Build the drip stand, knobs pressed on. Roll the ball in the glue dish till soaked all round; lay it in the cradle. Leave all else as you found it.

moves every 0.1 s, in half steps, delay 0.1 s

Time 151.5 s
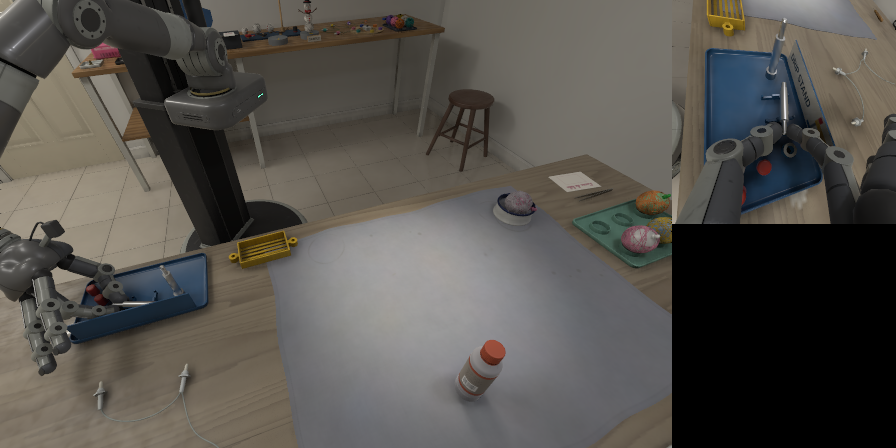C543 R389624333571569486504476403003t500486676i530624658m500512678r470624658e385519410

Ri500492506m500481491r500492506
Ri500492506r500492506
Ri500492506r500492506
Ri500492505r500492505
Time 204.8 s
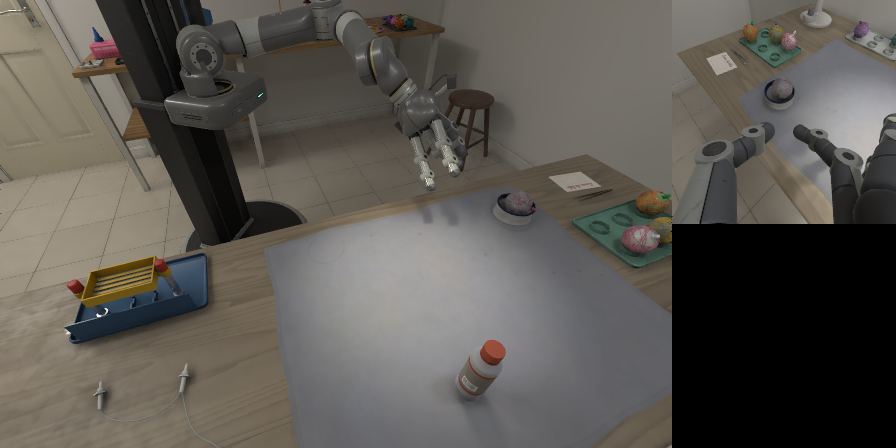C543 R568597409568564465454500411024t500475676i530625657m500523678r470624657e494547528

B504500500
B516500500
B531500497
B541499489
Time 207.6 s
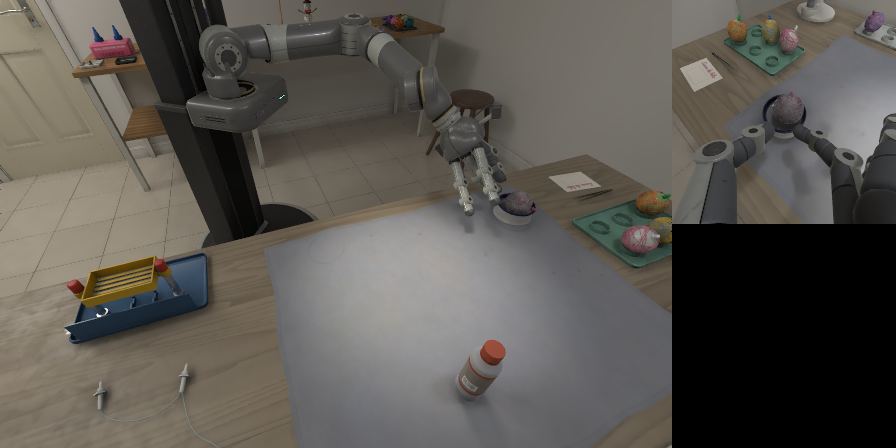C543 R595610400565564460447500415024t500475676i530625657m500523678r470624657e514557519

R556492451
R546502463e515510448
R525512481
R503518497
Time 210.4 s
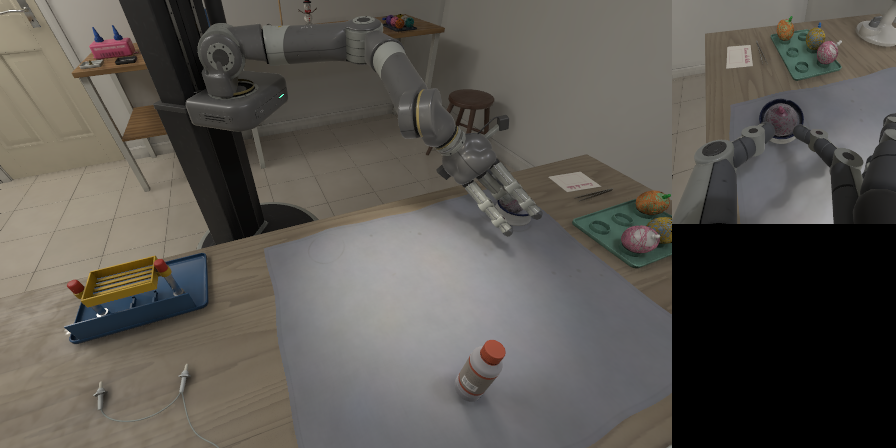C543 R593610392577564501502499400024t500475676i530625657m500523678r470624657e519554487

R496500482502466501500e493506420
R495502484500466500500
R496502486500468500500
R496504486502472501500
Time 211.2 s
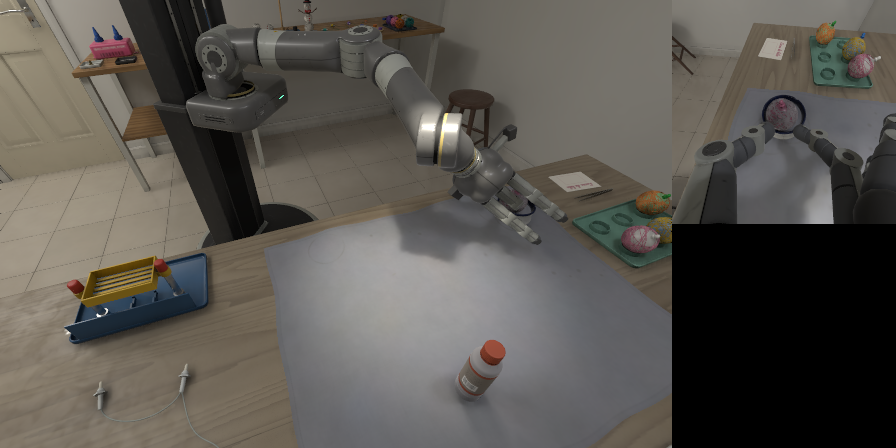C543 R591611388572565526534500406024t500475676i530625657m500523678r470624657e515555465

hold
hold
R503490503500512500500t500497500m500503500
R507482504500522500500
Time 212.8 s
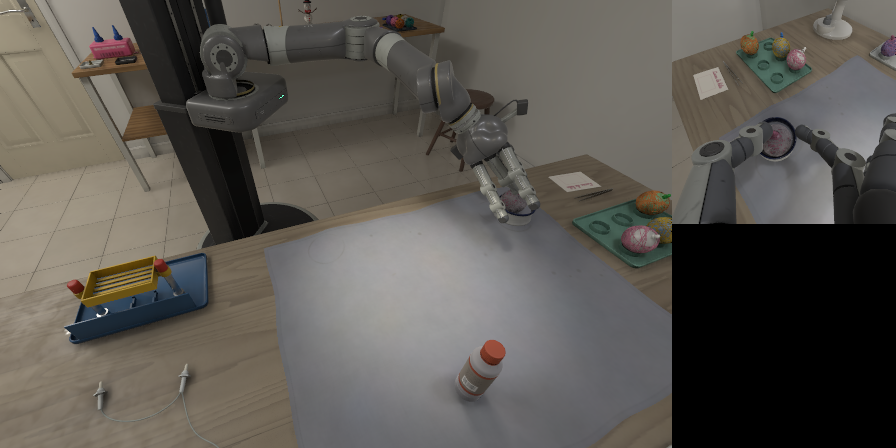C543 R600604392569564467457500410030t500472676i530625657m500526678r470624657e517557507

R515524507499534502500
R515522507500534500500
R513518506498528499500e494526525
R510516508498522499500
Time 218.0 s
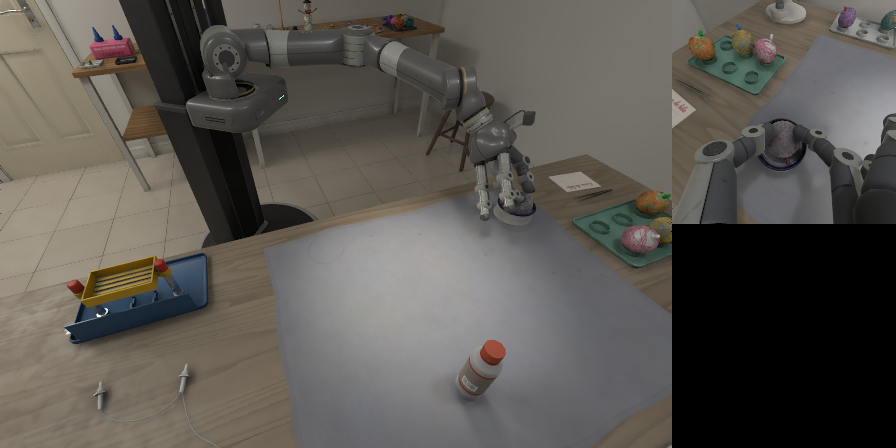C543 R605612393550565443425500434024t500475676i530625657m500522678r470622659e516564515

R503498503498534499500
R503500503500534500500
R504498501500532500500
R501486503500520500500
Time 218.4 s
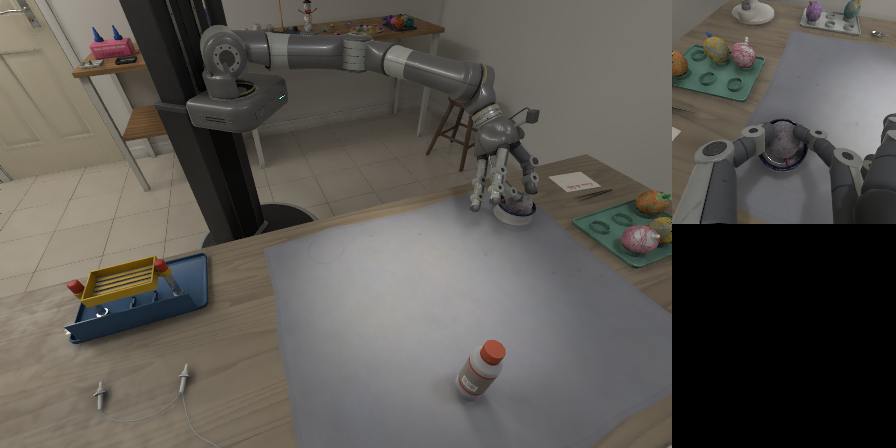C543 R605612393534565432411500455024t500475676i530625657m500522678r470622659e515569514

R496476505500504500500
R491480501501486498500e499478515
R489492496500474500500
R488498492500468500500
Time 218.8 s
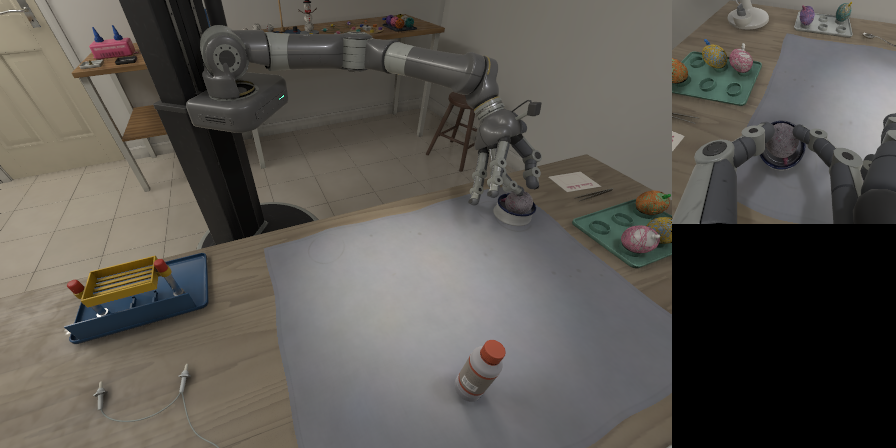C543 R604608394539565435414500448024t500475676i530625657m500522678r470622659e515565516

R488498492500464500500
R486498491500464500500e503458492
R486498491500464500500e506474483
R488498492500462500500
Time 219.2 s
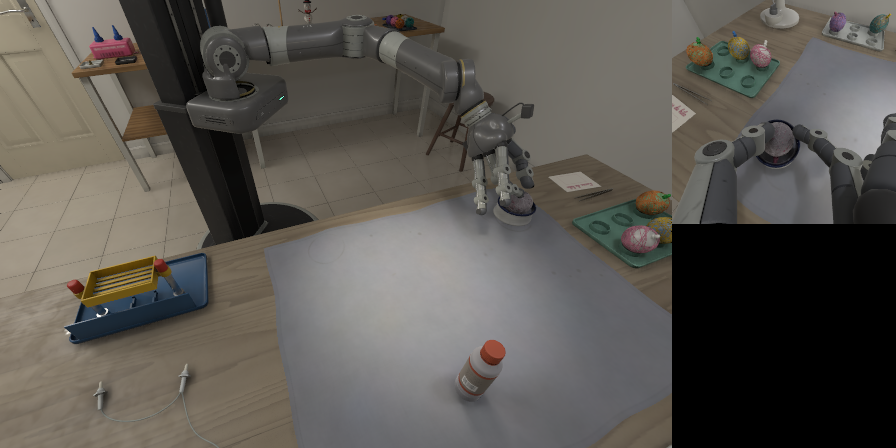C543 R602608392556564448431500427024t500475676i530625657m500522678r470622659e516556515

R489498490500462500500
R489502490500462500500
R490498492500462500500
R486498491500462500500
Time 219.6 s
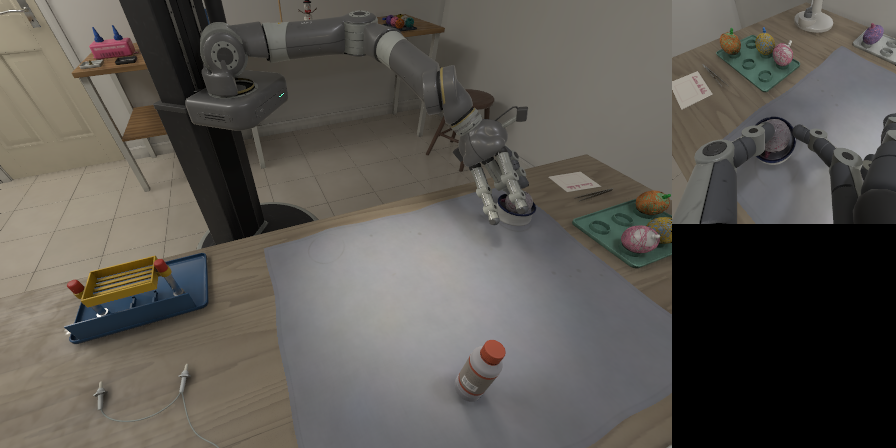C543 R600607391568564465455500411024t500475676i530625657m500522678r470622659e517553507

R489500490502462501500
R489502490502462501500
R489502490500462500500e503498434
R490504491500462500500
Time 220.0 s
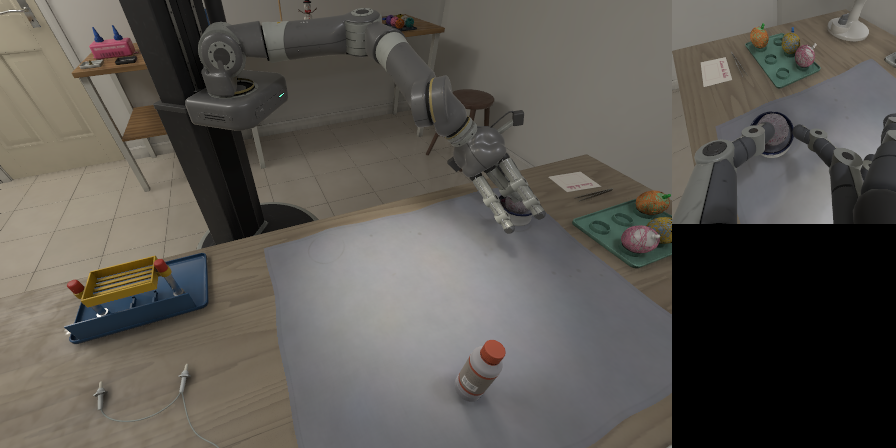C543 R597608389576564486482499402024t500475676i530625657m500522678r470622659e519551494

R490506491502462501500
R489502490502462501500
R489506490501462503500
R490508491499462502500e489506418
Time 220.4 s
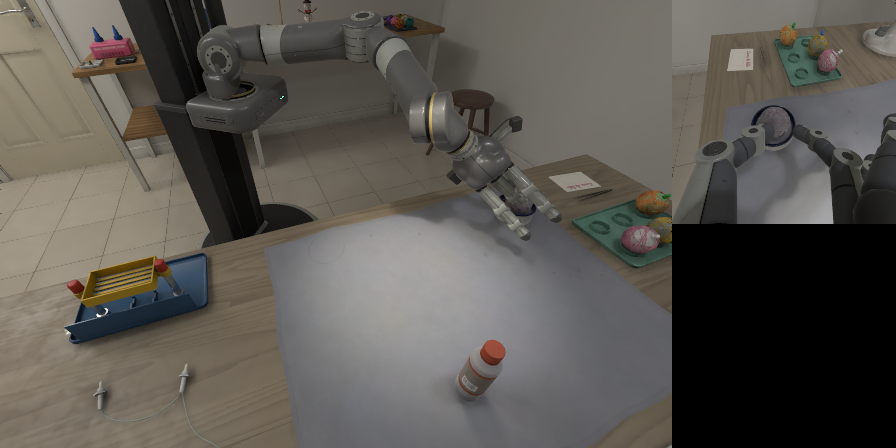C543 R595609388576564508510500401024t500475676i530625657m500522678r470622659e518550477

R490506491500462500500e485512424
R490506491502464501500e481510416
R490506491502464501500e477514417
R490506491500466500500
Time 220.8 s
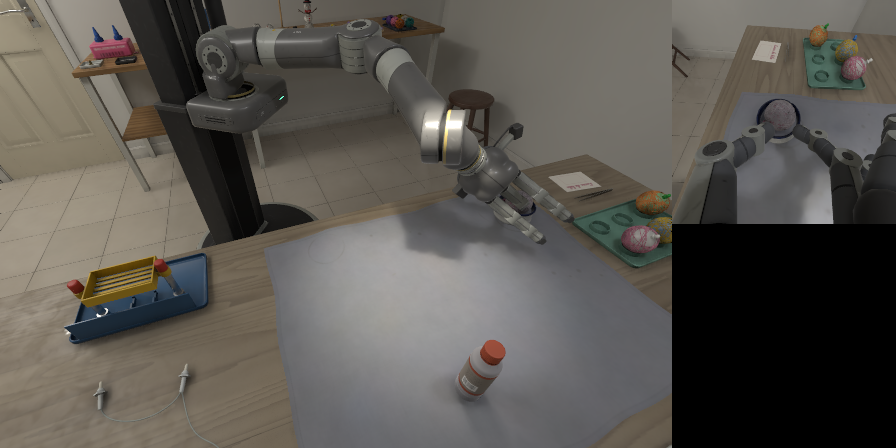C543 R593610386571564529538500407024t500475676i530625657m500522678r470622659e514553460

R494506494500470500500
R497502497500482500500
hold
hold
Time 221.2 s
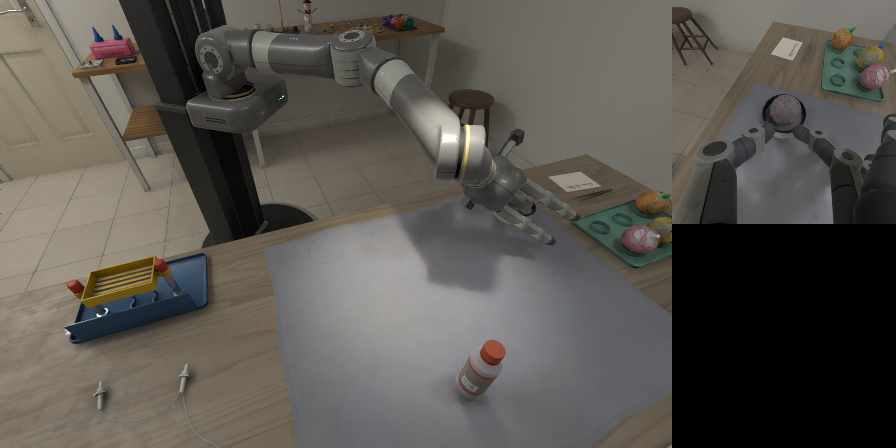C543 R592611386566565539551500414024t500475676i530625657m500522678r470622659e510554450

hold
R529498514
R560496530
R566496537
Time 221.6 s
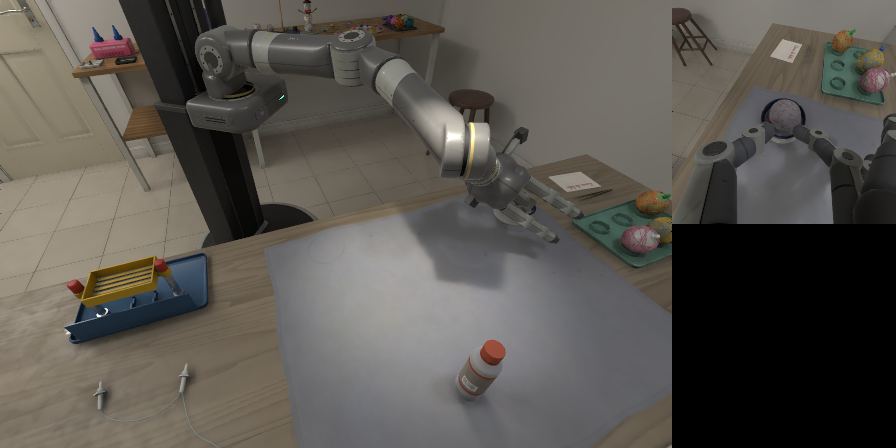C543 R599610389566565539551500414024t500475676i530625657m500522678r470622659e510555451

R552496528500500500500
R527504513
R506514502
R499512496
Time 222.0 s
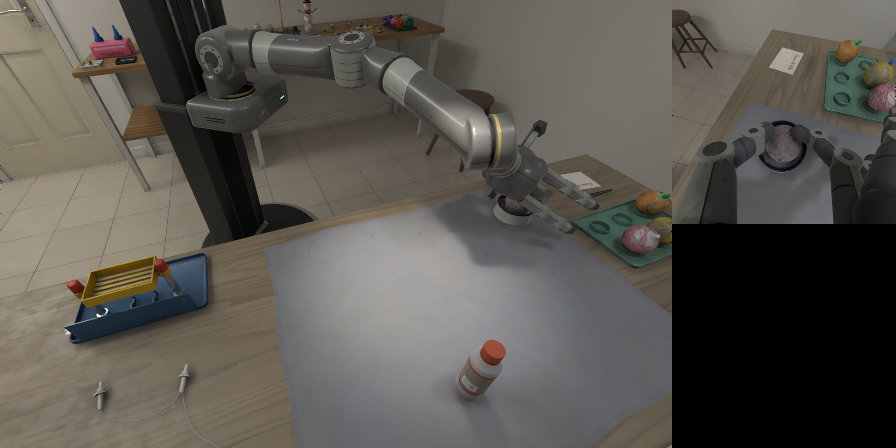C543 R605611392566565539551500414024t500475676i530625657m500522678r470622659e510556450

R501504492
R491502489
R479502487e501508498
R475502486
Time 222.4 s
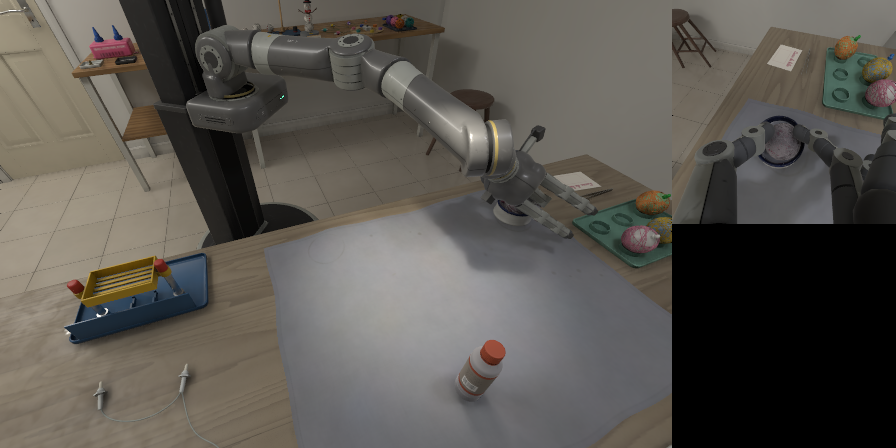C543 R603612390566565539551500414024t500475676i530625657m500522678r470622659e510557449

R477506486
R481510487
R482514490
R486518491
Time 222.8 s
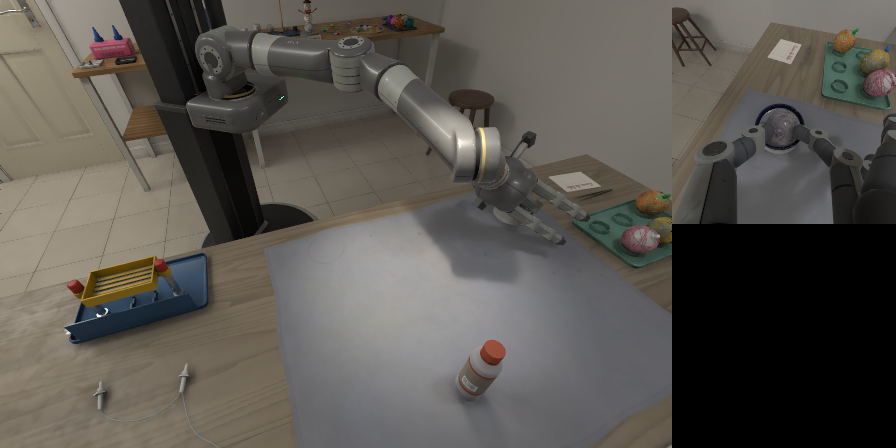C543 R599614387566564539551500414024t500475676i530625657m500522678r470622659e509557448

R485514493
R473488493
R465462492
R476466496
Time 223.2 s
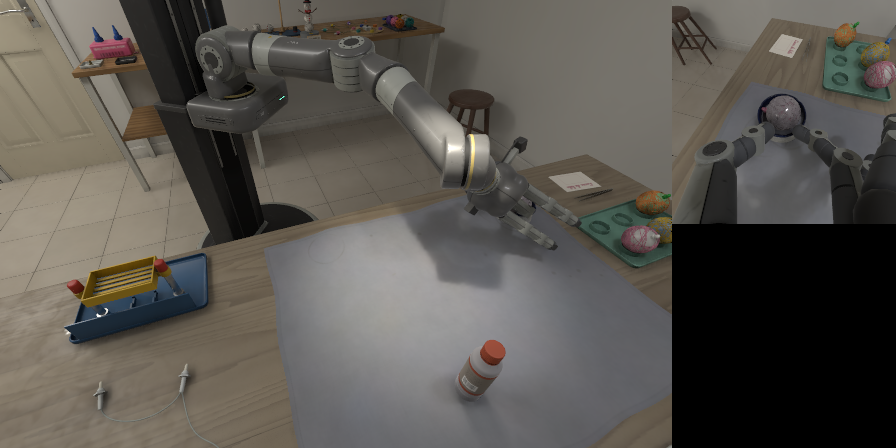C543 R593612386566564538550500414024t500475676i530625657m500522678r470622659e510555450

hold
hold
R500498500
hold
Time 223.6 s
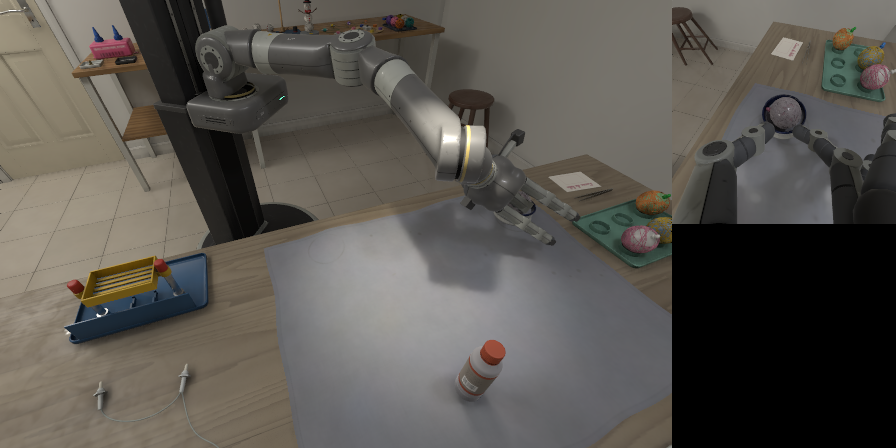C543 R592611386566565539551500414024t500475676i530625657m500522678r470622659e510554450

hold
R502498501500502500500
R511494506500510500500
R521490513500520500500e521494551
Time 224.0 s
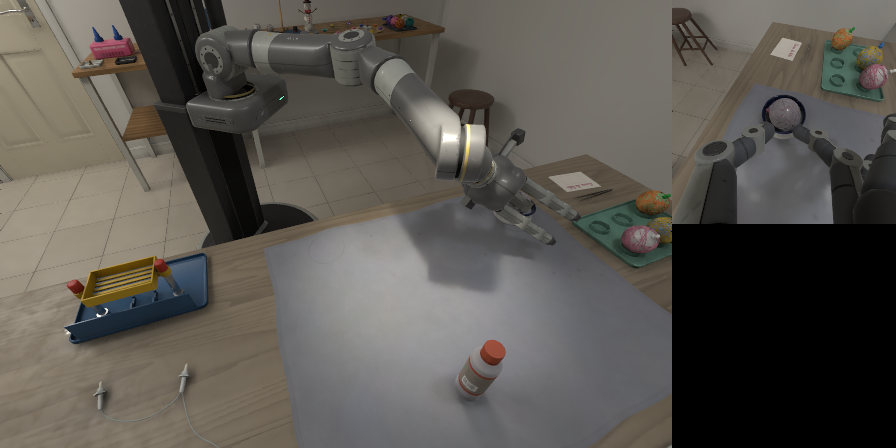C543 R593610386567564537548500412024t500475676i530625657m500522678r470622659e511553452

R528490518500526500500e524494567
R532494519500530500500e524494575
R534498520500530500500
R532502519500530500500
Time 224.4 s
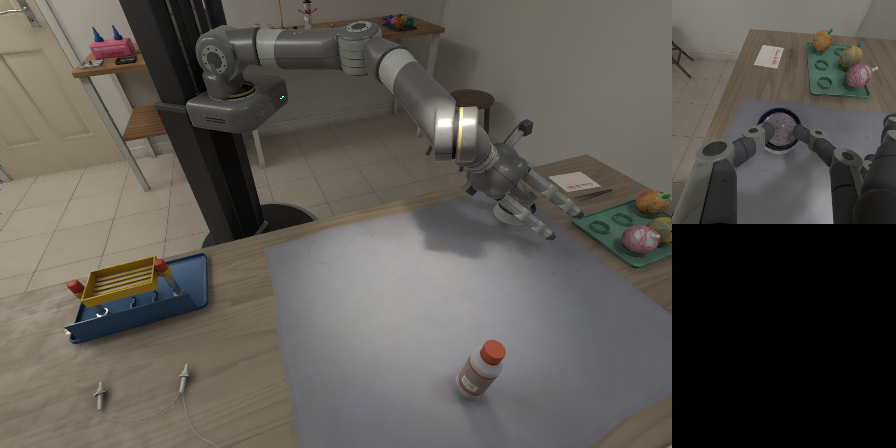C543 R600609390573564522528501404024t500475676i530625657m500522678r470622659e516552467

R527504515498526499500
R519506513498520499500
R508512507500512500500
R496518501
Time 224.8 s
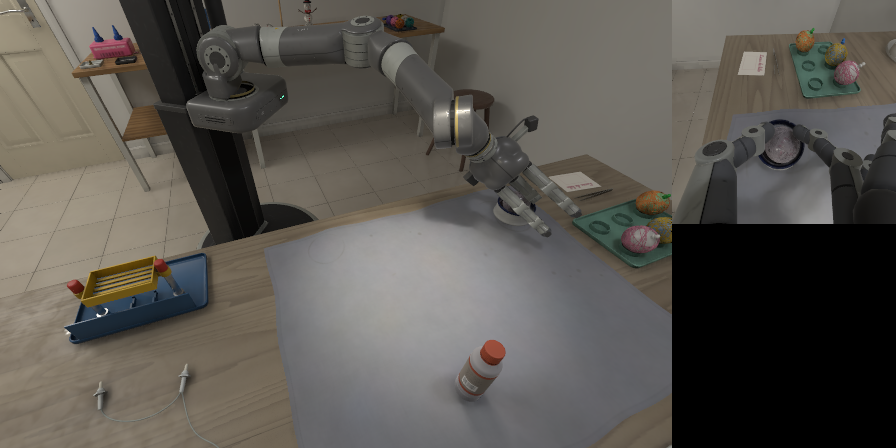C543 R605610392576564510513500401024t500475676i530625657m500522678r470622659e518552477

R485514495
R477506492e500504500
R475504494e501508504
R476506496e501506504
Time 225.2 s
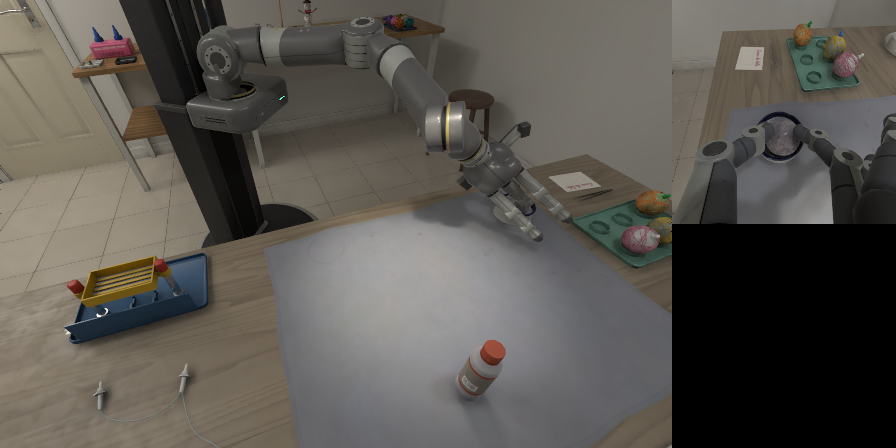C543 R600612391576564510513500401024t500475676i530625657m500522678r470622659e518553477

R480510496
R482514496
R484516497
R484514499
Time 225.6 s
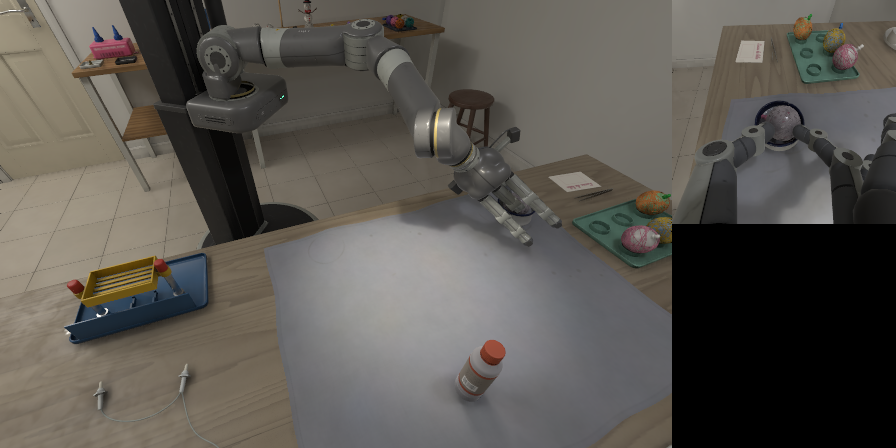C543 R596615390576564510513500401024t500475676i530625657m500522678r470622659e518554477

R473488504
R466462508
R475466506
hold
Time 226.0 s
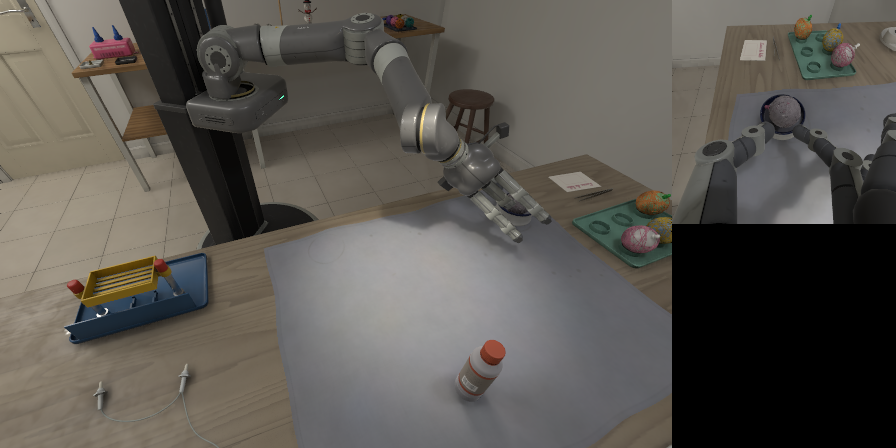C543 R590611391576564510513500401024t500475676i530625657m500522678r470622659e518550480

hold
hold
hold
R520494502500512500500
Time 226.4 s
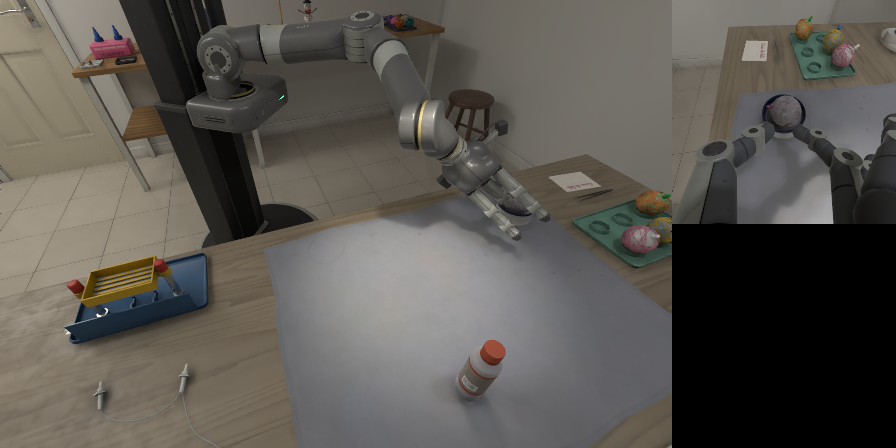C543 R590611391576564510513500401024t500475676i530625657m500522678r470622659e518550480

R539486504500526500500e505506544
R550488508498532499500e505510556
R553494507498536499500e503514560
R549500506500532500500e500514551
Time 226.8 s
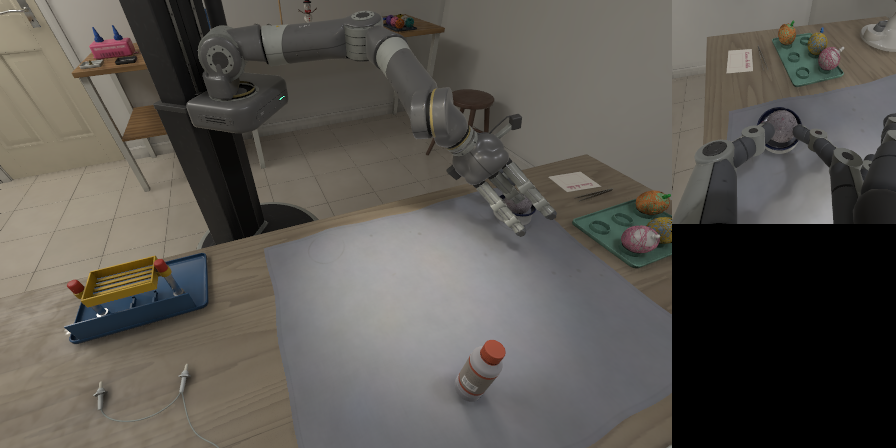C543 R600609392576565493491500400024t500475676i530625657m500522678r470622659e519552490

R538506506498526499500e501514536
R518514504e500514525
R499516504e501510511
R483514501500502500500e501506511
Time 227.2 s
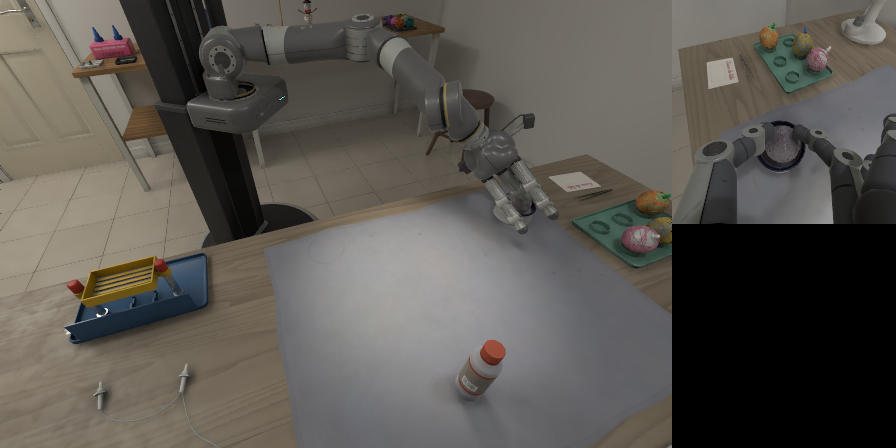C543 R604612392575565484480500402024t500475676i530625657m500522678r470622659e519554495

R474504502e498502512
R472502503
R473510504
R480506504
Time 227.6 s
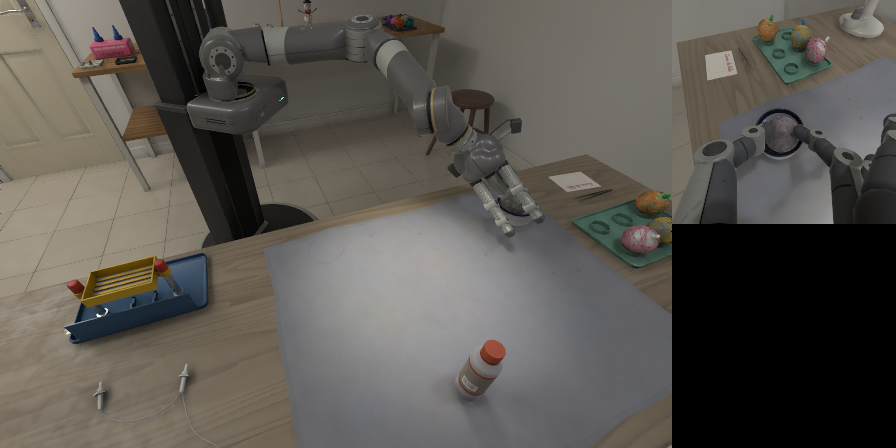C543 R599613393575564484479500402024t500475676i530625657m500522678r470622659e519554498

R480514504
R484518503
R486514504
R477488511
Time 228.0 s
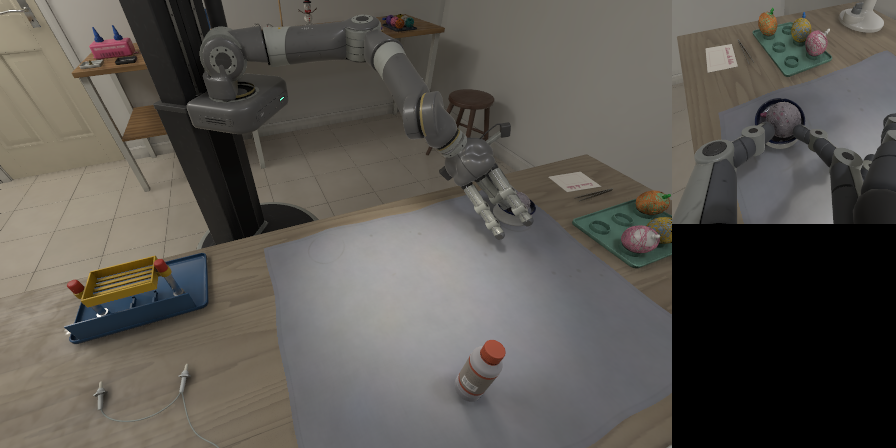C543 R595616394575564484479500402024t500475676i530625657m500522678r470622659e518555499

R468462519e496476524
R478468516e497486522
hold
R501502498
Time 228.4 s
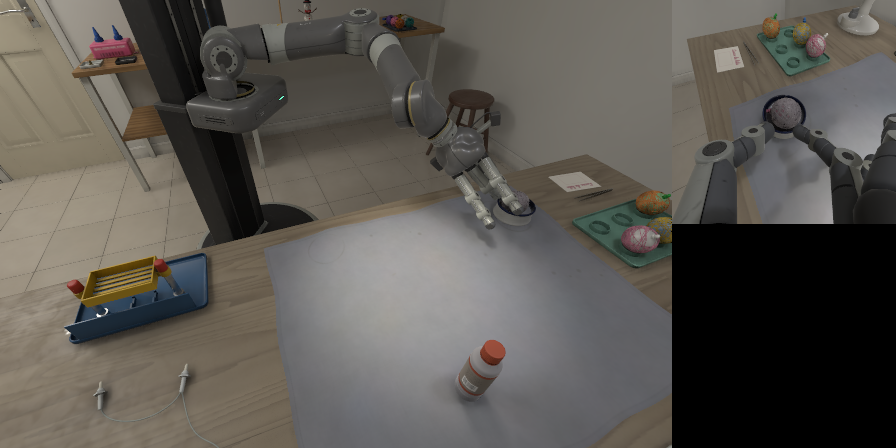C543 R591611397575564484479500402024t500475676i530625657m500522678r470622659e518552503

hold
R500498500
hold
hold
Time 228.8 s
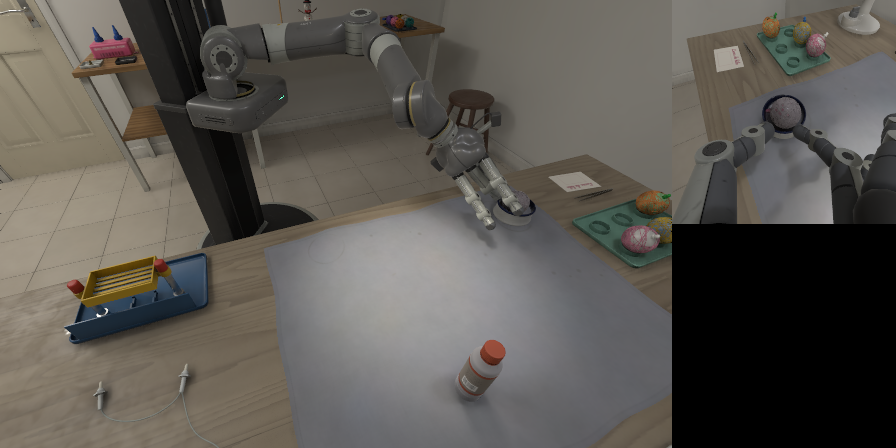C543 R591611396575565484479500402024t500475676i530625657m500522678r470622659e518552503

R521498494
R542496487
R547496486
R536498487
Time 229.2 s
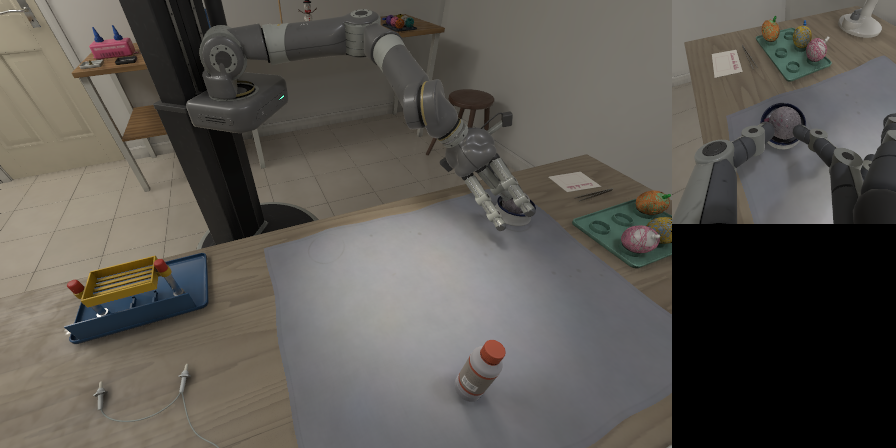C543 R598610394575565484479500402024t500475676i530625657m500522678r470622659e518552499

R523504493
R511514497
R503510497e501514496
R503504492
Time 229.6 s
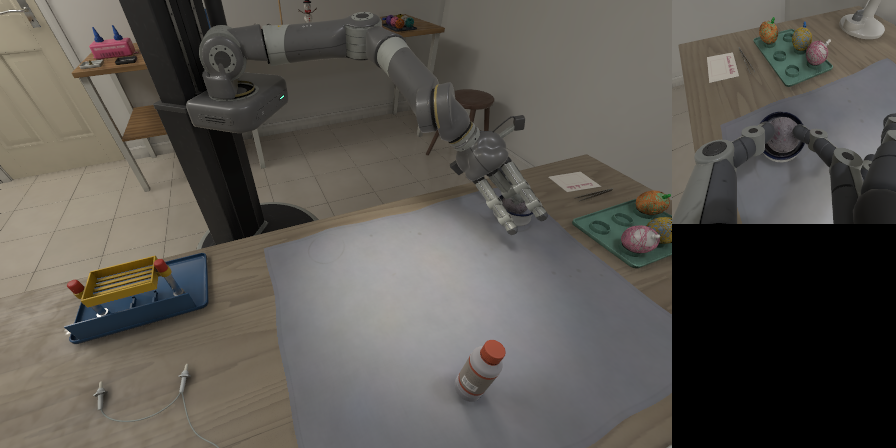C543 R601612393574565484479500402024t500475676i530625657m500523678r470622659e519554497

R515500492
R530500493
R534504492
R530506491
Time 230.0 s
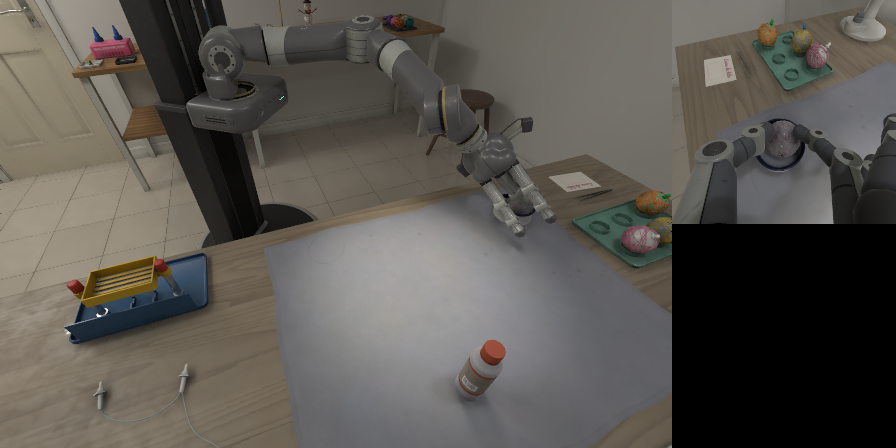C543 R606613391575565484479500402024t500475676i530625657m500523678r470622659e519555493

R525510496
R518514496
R514516496
R513514498e502518494
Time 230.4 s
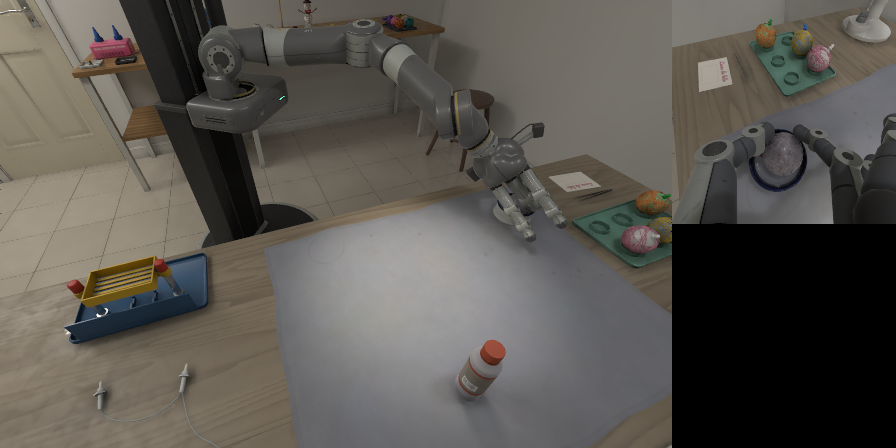C543 R611615390575565484479500402024t500475676i530625657m500523678r470622659e519557490

R511498499
R503478499
R475466504
R449468515
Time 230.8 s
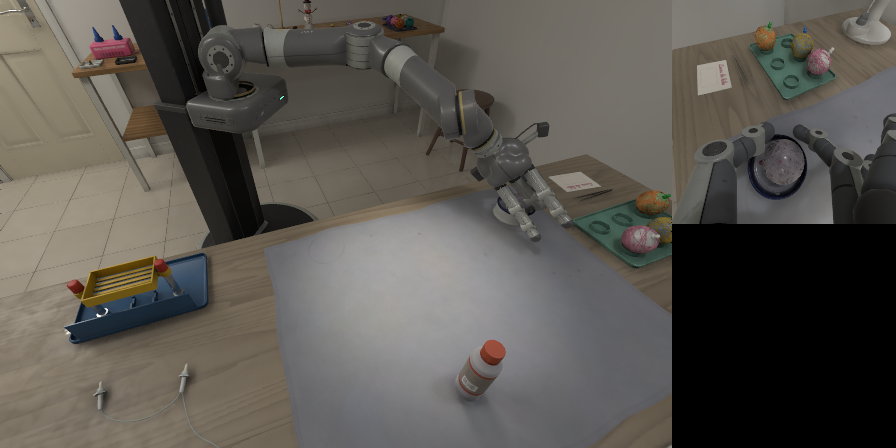C543 R610612390575565484479500402024t500475676i530625657m500523678r470622659e519556491

R434476522e497480547
R427488524e496484543
R430504521e496490537
R439514518e498498527
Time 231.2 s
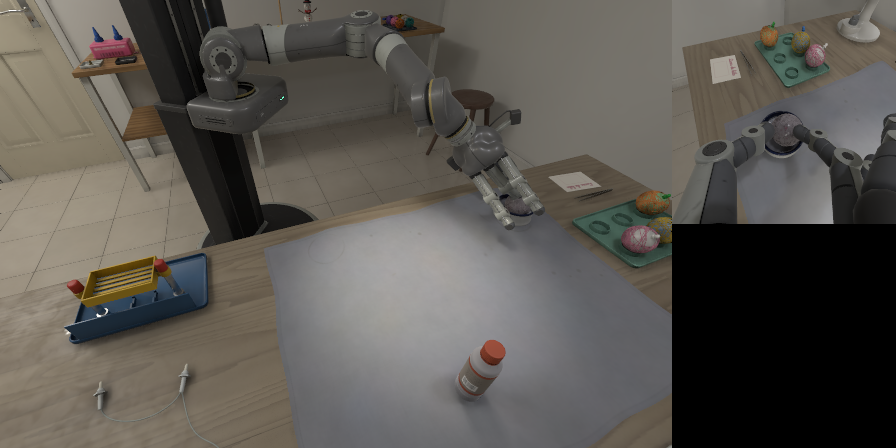C543 R595609395575564483479500402024t500475676i530625657m500523678r470622659e518552501

R465512510
R488506504
hold
R500500500
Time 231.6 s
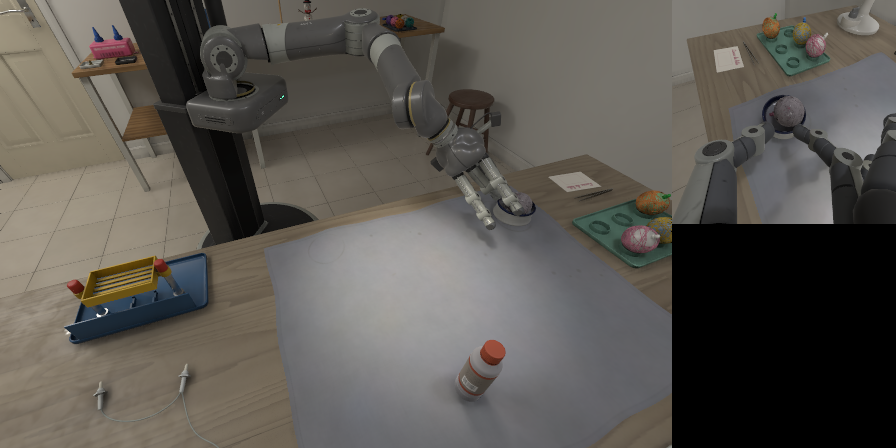C543 R591611396575564484479500402024t500475676i530625657m500523678r470622659e518552503

hold
R502500501500504500500
R504498499500514500500
R508496501502524501500
